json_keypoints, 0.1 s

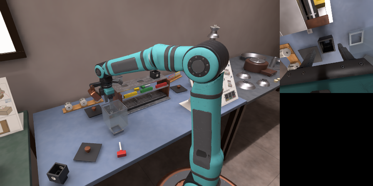R 680 51 103, 0 0 -100, -97 25 0, 74. Base. Camera -47 526 668, 60 -62 -50, -72 -69 -1
{"arm": {"points": [680.3, 51.2, 223.4, 725.7, 39.4, 103.4, 634.7, 62.9, 103.5]}, "base": [0.0, 0.0, 0.000]}

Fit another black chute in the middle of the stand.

{"arm": {"points": [678.0, 51.7, 200.8, 724.5, 40.4, 81.2, 633.1, 62.4, 80.5]}, "base": [-0.1, -0.1, 0.000]}
